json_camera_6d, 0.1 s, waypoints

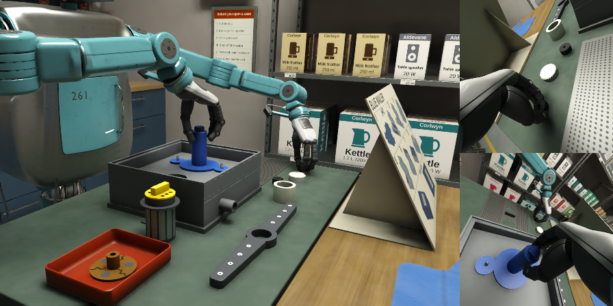R -66 -40 904, -1 94 33, 85 -17 50, 35, tips 14 21 124, 23 74 126, 6 67 125. L 213 36 1138, -3 96 27, -38 -26 89, 22, tips 15 -27 125, 24 -64 126, 7 -64 126. Base. Camera 348, 3 -96 -26
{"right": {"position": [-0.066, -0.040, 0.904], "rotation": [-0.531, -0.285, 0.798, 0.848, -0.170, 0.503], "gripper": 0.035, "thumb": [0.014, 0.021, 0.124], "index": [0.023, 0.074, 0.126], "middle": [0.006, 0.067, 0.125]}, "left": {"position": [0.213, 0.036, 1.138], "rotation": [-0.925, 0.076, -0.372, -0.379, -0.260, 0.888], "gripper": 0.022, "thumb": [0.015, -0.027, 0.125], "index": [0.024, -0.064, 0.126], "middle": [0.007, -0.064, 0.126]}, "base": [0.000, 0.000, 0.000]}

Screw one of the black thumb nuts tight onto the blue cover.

{"right": {"position": [-0.066, -0.040, 0.904], "rotation": [-0.534, -0.277, 0.799, 0.845, -0.162, 0.509], "gripper": 0.049, "thumb": [0.015, 0.013, 0.124], "index": [0.023, 0.080, 0.126], "middle": [0.006, 0.079, 0.125]}, "left": {"position": [0.213, 0.036, 1.138], "rotation": [-0.925, 0.076, -0.373, -0.379, -0.260, 0.888], "gripper": 0.007, "thumb": [0.016, -0.033, 0.123], "index": [0.024, -0.061, 0.125], "middle": [0.006, -0.063, 0.124]}, "base": [0.000, 0.000, 0.000]}
